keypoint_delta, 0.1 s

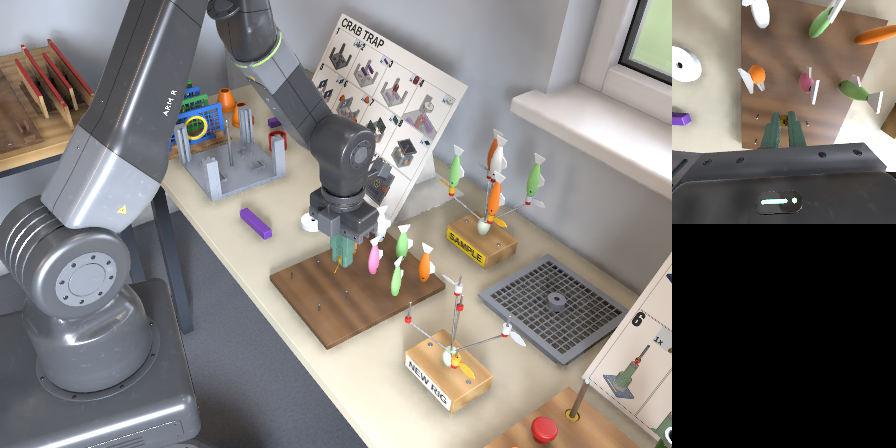R 17 717 783, 0 100 0, 74 0 -67, 10. Base. Camera 1548, 1 64 77, 100 -1 0

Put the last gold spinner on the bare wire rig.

R501480499504499500494500503 B500500500
